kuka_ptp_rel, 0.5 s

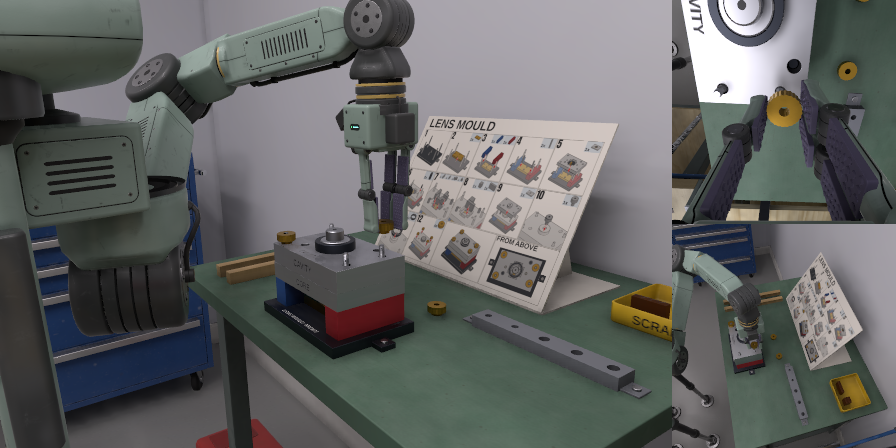R joints -66 120 58 120 48 99 -156, 543 -48 1015, 0 0 -100, 100 0 0, 26. Torso joints 569. Base. Camera 76 -605 1188, 56 79 -24, 81 -58 -4

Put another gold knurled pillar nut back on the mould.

PTP_REL {A1 -0.96, A2 0.62, A3 0.84, A4 1.51, A5 -0.22, A6 -2.07, A7 -5.59}
GRIP(18.3)
